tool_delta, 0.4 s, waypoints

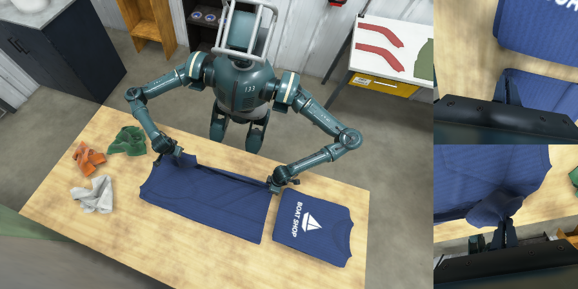R -227 966 470, 11 95 29, -94 0 35, 4. L 256 1085 317, 0 100 0, -36 0 -93, 5. Base. Camera 1936, -2 88 47, 100 3 0

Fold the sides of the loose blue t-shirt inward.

R537500507500496500501 L500508501500500500495 B500500500
